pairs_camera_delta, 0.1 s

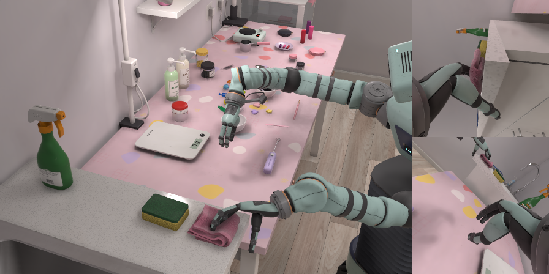R 71 13 1448, -8 91 42, -42 35 -84, 36, tips 13 15 104, 18 64 105, 4 63 106. L 61 225 1043, -52 85 -9, 85 52 5, 81, tips 12 11 103, 18 -91 103, 3 -90 105. Camera 917, 1 -83 -56

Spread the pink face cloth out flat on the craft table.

R: position x=-1 y=+1 z=+0 grip=-1 thumb thumb_x=+0 thumb_y=+0 thumb_z=+1 index index_x=+0 index_y=+0 index_z=+1 middle middle_x=+0 middle_y=+0 middle_z=+0 | L: position x=+2 y=+7 z=+1 rotation rx=-0.3 ry=+0.6 rz=-1.1 grip=-7 thumb thumb_x=+0 thumb_y=+0 thumb_z=+0 index index_x=+3 index_y=+14 index_z=+4 middle middle_x=+0 middle_y=+0 middle_z=+0
